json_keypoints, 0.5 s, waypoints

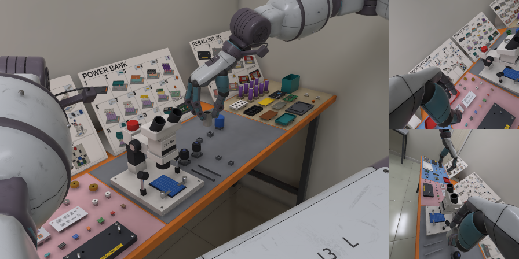R 666 -8 212, 0 1 -100, 60 80 1, 17, tips 21 39 153, 30 75 155, 5 77 155. L 726 419 224, 0 0 -100, -94 33 0, 42, tips 21 -27 153, 30 -89 155, 6 -89 154. Base. Camera 129 645 608, 59 -66 -47, -75 -66 -2
{"right": {"points": [666.2, -9.2, 332.3, 655.4, -23.0, 212.2, 677.4, 6.3, 212.4], "thumb": [21.3, 39.0, 153.0], "index": [30.1, 74.9, 154.7], "middle": [5.2, 77.2, 154.7]}, "left": {"points": [725.8, 419.0, 343.5, 696.4, 429.2, 223.6, 754.6, 408.8, 223.4], "thumb": [21.1, -26.8, 153.0], "index": [30.1, -88.9, 154.6], "middle": [6.0, -88.9, 154.3]}, "base": [0.0, 0.0, 0.000]}

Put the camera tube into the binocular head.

{"right": {"points": [681.5, 32.9, 442.3, 678.4, 22.7, 322.2, 687.7, 43.6, 322.4], "thumb": [22.5, 54.4, 148.3], "index": [29.5, 65.0, 151.5], "middle": [5.7, 71.1, 152.5]}, "left": {"points": [726.2, 417.9, 345.2, 696.7, 428.3, 225.3, 755.2, 407.8, 225.1], "thumb": [21.0, -27.0, 153.0]}, "base": [0.2, 0.3, 0.000]}
